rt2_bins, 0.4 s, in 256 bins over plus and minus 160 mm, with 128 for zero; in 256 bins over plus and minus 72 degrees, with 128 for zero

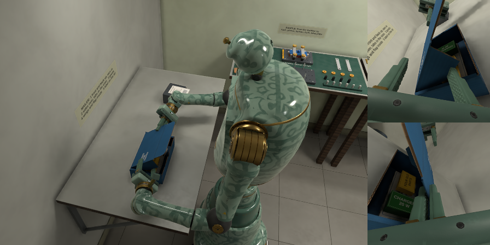R 429 -87 141, 22 95 -20, 64 1 77, 5. L 422 136 138, 23 -95 -21, -66 1 -75, 69. Base. Camera 122 811 1145, 14 -69 -71, -98 -20 1

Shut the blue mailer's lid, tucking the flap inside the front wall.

0 128 128 128 128 128 128 254 119 135 174 147 163 141 94 128 128 128
